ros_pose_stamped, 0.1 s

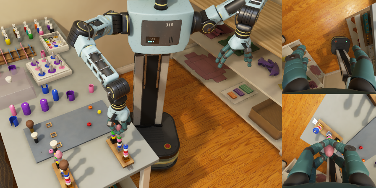R 561 -228 168, 0 1 -100, -41 -91 0, 0, tips 19 -5 131, 19 6 132, -19 6 131, -19 -6 130. L 386 277 361, 0 0 -100, 0 -100 0, 112, tips 19 66 131, 19 -66 131, -19 -66 131, -19 66 131. Base. Camera 1333 -246 1076, -73 10 -68, 10 99 4
right_pose: {position: {x: 0.5614, y: -0.2278, z: 0.1681}, orientation: {x: -0.978, y: 0.211, z: 0.002, w: 0.002}}
right_gripper: {position: 0.0000}
right_thumb: {thumb_x: 0.0189, thumb_y: -0.0050, thumb_z: 0.1315}
right_index: {index_x: 0.0186, index_y: 0.0060, index_z: 0.1318}
right_middle: {middle_x: -0.0186, middle_y: 0.0059, middle_z: 0.1306}
right_ring: {ring_x: -0.0186, ring_y: -0.0056, ring_z: 0.1301}
left_pose: {position: {x: 0.3857, y: 0.2770, z: 0.3610}, orientation: {x: 1.000, y: 0.001, z: -0.001, w: 0.000}}
left_gripper: {position: 0.1117}
left_thumb: {thumb_x: 0.0186, thumb_y: 0.0661, thumb_z: 0.1310}
left_index: {index_x: 0.0186, index_y: -0.0661, index_z: 0.1310}
left_middle: {middle_x: -0.0186, middle_y: -0.0661, middle_z: 0.1310}
left_ring: {ring_x: -0.0186, ring_y: 0.0661, ring_z: 0.1310}
base: {forward: 0.0000, left: 0.0000, turn_left: 0.000}

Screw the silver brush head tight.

right_pose: {position: {x: 0.5610, y: -0.2275, z: 0.1685}, orientation: {x: -0.938, y: 0.348, z: 0.002, w: 0.002}}
right_thumb: {thumb_x: 0.0189, thumb_y: -0.0059, thumb_z: 0.1294}
right_index: {index_x: 0.0186, index_y: 0.0040, index_z: 0.1283}
right_middle: {middle_x: -0.0186, middle_y: 0.0054, middle_z: 0.1281}
right_ring: {ring_x: -0.0186, ring_y: -0.0061, ring_z: 0.1286}
left_pose: {position: {x: 0.3856, y: 0.2772, z: 0.3610}, orientation: {x: 1.000, y: 0.001, z: 0.000, w: 0.000}}
base: {forward: 0.0000, left: -0.0001, turn_left: 0.000}
